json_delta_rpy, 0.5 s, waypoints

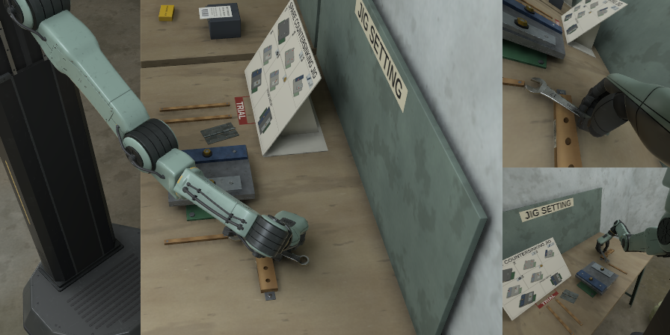R 679 170 23, -4 6 -100, -31 95 7, 11, tips 20 40 148, 31 70 150, 8 70 150, -14 50 69. Base. Camera 1287 -552 1223, -50 51 -70, 71 70 0

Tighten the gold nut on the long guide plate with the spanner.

{"arm": {"position": {"x": 0.0, "y": 0.0, "z": 12.0}, "grip": 0.00, "thumb": {"thumb_x": 3.0, "thumb_y": 25.5, "thumb_z": -9.4}, "index": {"index_x": -2.1, "index_y": -13.3, "index_z": -4.6}, "middle": {"middle_x": -0.9, "middle_y": -11.8, "middle_z": -6.0}, "ring": {"ring_x": 0.0, "ring_y": 1.1, "ring_z": -1.1}}, "base": {"forward": -0.1, "left": 0.0, "turn_left": 0.0}}
